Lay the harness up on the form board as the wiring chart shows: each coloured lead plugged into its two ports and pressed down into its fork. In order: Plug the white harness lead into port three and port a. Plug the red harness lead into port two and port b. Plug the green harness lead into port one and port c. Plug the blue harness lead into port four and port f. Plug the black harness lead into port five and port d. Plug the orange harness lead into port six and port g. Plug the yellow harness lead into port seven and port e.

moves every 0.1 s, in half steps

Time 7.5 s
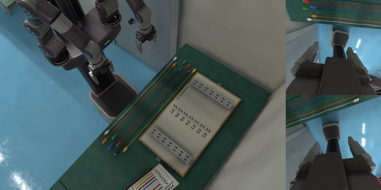C564 R427743394501600500427500432094e382638418 L484744440500600500427500431094e447639476

R498498501 L498498501
B504501501
B515504505
B528509510
B540513514
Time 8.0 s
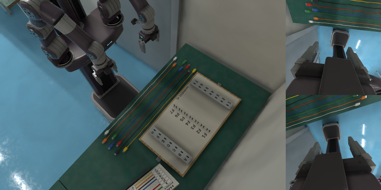C564 R435742392501600499428501430094e388638414 L491743439501600499429500430094e452639474

B550515517
B554516519
B554517519
B550515517
B541512515
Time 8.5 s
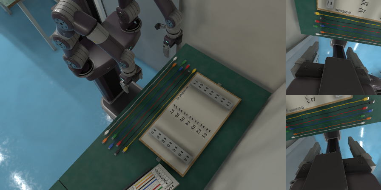C564 R468743380500600500433500426094e418638400 L521744431500600500434500425094e478639464

B530509511
B517505506
hold
hold
hold
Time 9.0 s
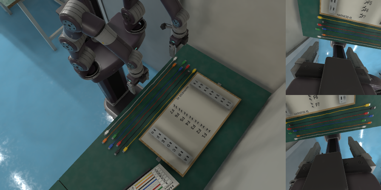C564 R474743379501600500434500425094e426638397 L526743430500600499435500424094e485639462

hold
R505502497
hold
hold
hold
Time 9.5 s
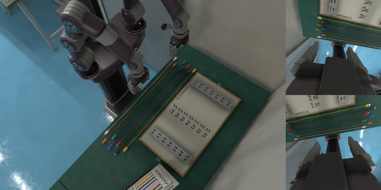C564 R474743378501600500434500425094e427638397 L527744430500600500435500424094e486640461

hold
hold
R507502496498500497460 L506502494498500497460
R519508492497500492460 L513508484496500493460
R535514484494502484460 L523514470489500488460
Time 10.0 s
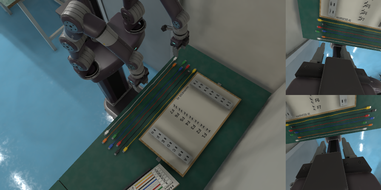C564 R477744377505600498434502425040e428639396 L529745427503600497435500424041e486640461

R551518475492502477468 L532518454483500482468
R565522468488504467500 L541522439479502476500
R575524462484504462500 L546526428474502472500
R578528458483504461500 L544530422471500471500
R573532458486504461500 L536534421471500471500
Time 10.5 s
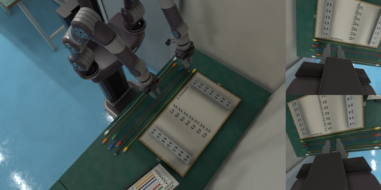C564 R497752367534593486434513426022e436643392 L541753409526594477435499424022e492645454

R564534462487506463500 L528538423471500474500
R557536462486506464500 L520538426470500477500
R548534463486510464500 L512536435468496478500
R538530460487516463500 L510532443466488482500
R520526451487526463500 L514528459466478485500
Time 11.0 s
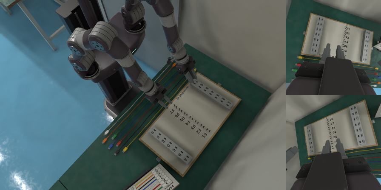C564 R511762355559575470432526431022e449654386 L546764391545577455439490421022e498656442

R502526438487536466500 L522528478466466485500
R473532427488548475500 L524534510474454486500
R443542422489556483500 L523544542482446491500
R410558430491560494500 L510558573491442494500
R383572444493562504500 L493570594500440500500
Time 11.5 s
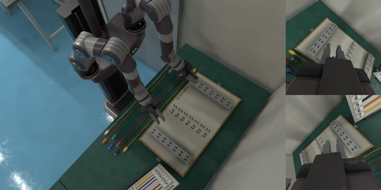C564 R497775336547562437412533467022e458669379 L551777400569566470479479405022e501670431

R360582464498564516500 L476580612509438506500
R345586484504564521500 L460584623513438508500
R337580501506562523500 L446576632517438508500
R332570511502562525500 L438564638519438507500
R334552522501562526500 L433546634518440502500
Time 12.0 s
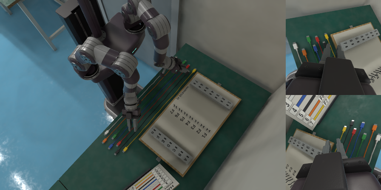C564 R454796334494568427404515522022e464687374 L539797434568571520536492407022e500686421

R341536529499560524500 L434530628519442497500
R359520537496556522500 L437516614519446492500
R379508538493550519500 L441506599516452492500
R407502533496538515500 L453498577513462494500
R434498527496528512500 L463496556511472495500
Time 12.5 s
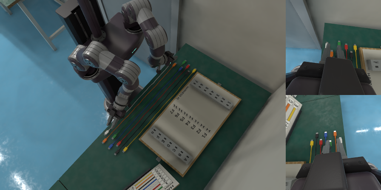C564 R422801343453562437421501561022e466698371 L524801460555562555571500429022e497696416

R460498519497518507500 L475498534507482496500
R481498511498510504500 L488498515503492498500
hold
L498498504500498500500
hold
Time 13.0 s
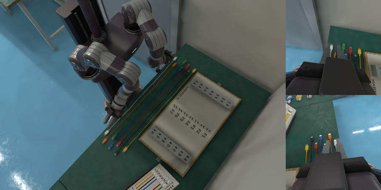C564 R419800345447560440425500566022e466700371 L522800463553560560575500434022e497698415

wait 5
R497498502
hold
hold
hold
R495512496 L504514509
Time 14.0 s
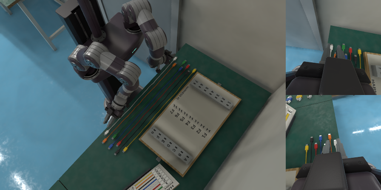C564 R418801345447560440425500566022e466700371 L522801463553560560575500434022e497698415

R489528491 L511532517
R481546486502498499500 L517548522
R479556483 L518560524
R481554486 L517558522
R486546490 L511548517498500501500
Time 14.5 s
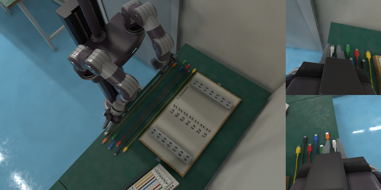C564 R414814340447560440425500566022e462713364 L527815469552560561575500434022e505713419

R491534494 L507536510
R494524499 L502526506
R498520501 L499518503
R498516501 L500514500
R498508501 L500510500
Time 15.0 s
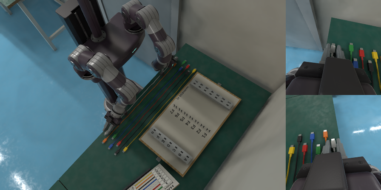C564 R413821339448560440424500566022e460721362 L527822470552560560575500434022e507720420

R500502500 L498504501
hold
R499500503
hold
hold
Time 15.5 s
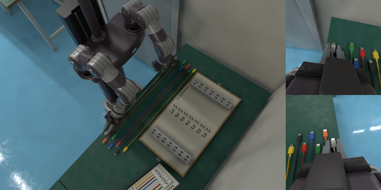C564 R413821339448560440424500565022e460721362 L527822470552560560575500434022e507720420

R498498501500500500478 L498498501500500500478
hold
hold
L501500502
L500498500
R502490503 L497490499
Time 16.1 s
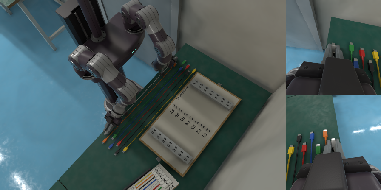C564 R413821339448560440424500565015e460721362 L527822470552560560575500434015e507720420

R504480507 L493480497
R507462510 L492464496
R508444512 L493444493
R513422508 L496424491
R519406504 L503406486
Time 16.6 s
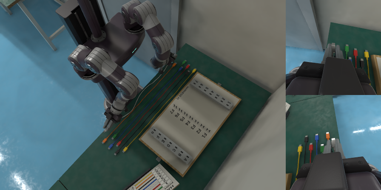C564 R416808341448561440424500565015e463708366 L526809468552561560575500434015e504707419

R532392500498502501500 L513392479
R544384497 L519384471
R559382492 L527382458
R573380487 L535382445
R584382482 L541384429503498498500
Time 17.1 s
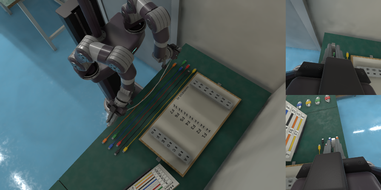C564 R430777340448561440424500565015e461673376 L532778457552561559575500434015e500674424

R594388475498502501500 L548386417
R604402464 L554400408
R605416456 L561416404
R598436452 L563436410
R586454452 L559454419
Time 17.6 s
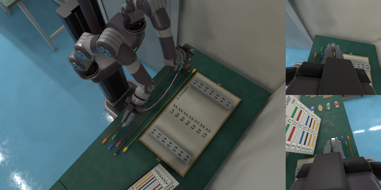C564 R457753330447561440425500566015e456659381 L547753433552560560576500435015e497660428

R571472455 L555474434
R554486459 L550488449
R540494466 L542494462
R530496473 L532498472
R519498482 L520498484
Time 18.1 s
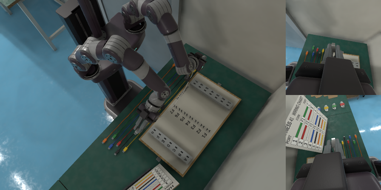C564 R471749320447560440425500566015e460664377 L560750419552560561576500435015e502666424

R512498489 L512498489
hold
R500498500500500500500 L500498500
R498500501
hold
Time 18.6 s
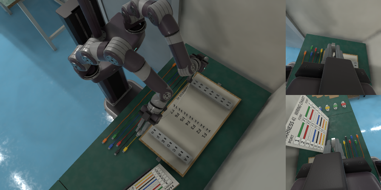C564 R473749318447560440425500566015e461665376 L562750417553560560575500434015e502667423

B501500500
B507502500
B519504500
B532506499
B542508499
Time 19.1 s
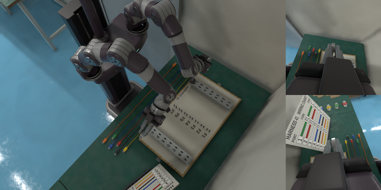C564 R479748315448560440425501566015e468666372 L568749414553560560575499434015e509667419

B548510499
B550511499
B547510498
B541508499
L492494506 B532506499
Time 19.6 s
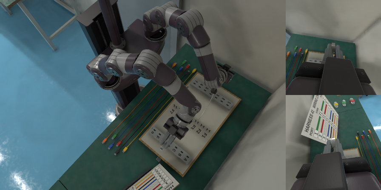C564 R503749301447560440425500567015e490665359 L592750400553560560575500434015e532667406

B520504499
hold
hold
hold
hold
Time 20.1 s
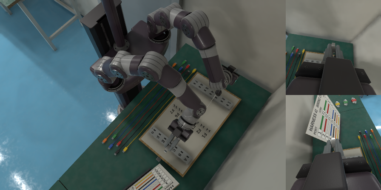C564 R506748299447560440425501567015e494665357 L595749398553560560575500434015e536667404

hold
hold
hold
hold
hold
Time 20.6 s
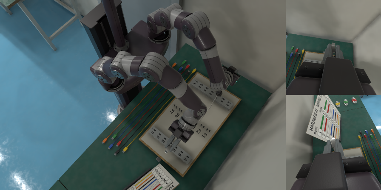C564 R506749298447560440425500567015e494665356 L596750397553560560575500434015e536667403

hold
hold
hold
hold
hold
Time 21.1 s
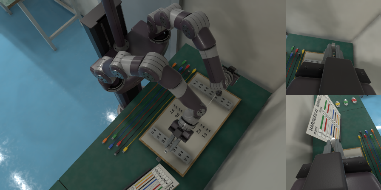C564 R506749298447560440425500567015e494666356 L596750397553560560575500434015e536667403

hold
hold
hold
hold
hold
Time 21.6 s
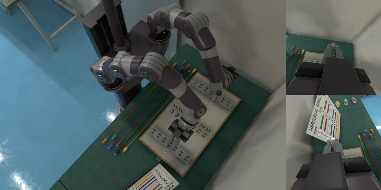C564 R506749298447560440425500567015e494666356 L596750397553560560575500434015e536667403

hold
hold
hold
hold
hold
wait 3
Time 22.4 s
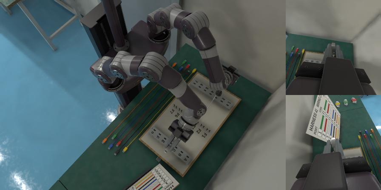C564 R506749298447560440425500567015e494665356 L596750397553560560575500434015e536667403

R499508506 L498506504
R498518508 L497516507
R498526508 L497526507
R499532506 L498532504
R499542503 L499542503
